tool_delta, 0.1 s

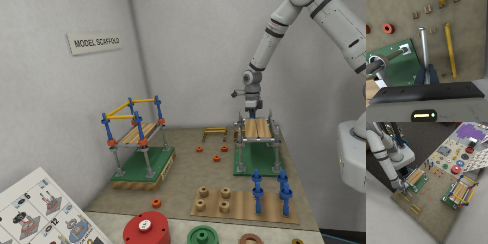R 281 427 986, -4 99 -10, 44 10 89, 11. Base. Camera 1317, -5 35 94, 99 14 0

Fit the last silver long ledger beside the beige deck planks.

R506496461500501519489 B500500500
